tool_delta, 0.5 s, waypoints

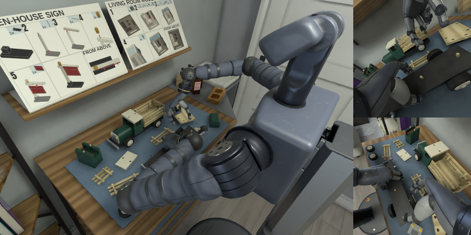R 54 668 805, 38 82 -43, -92 40 -3, 69, tips 15 5 125, 23 88 125, 6 89 125, -10 40 66, -22 39 59. L 16 758 698, -5 97 22, 75 18 -64, 65, tips 16 -6 124, 24 -87 125, 7 -87 125, -10 -43 56, -22 -42 51. Base. Camera 820, 3 63 78, 100 -5 0

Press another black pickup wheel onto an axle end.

R500500500500500500499t500499499i500500500m500500500r500500500l500500500 L499502514481499497485t504449486i497526496m499524494r500501500l501500500 B500500500
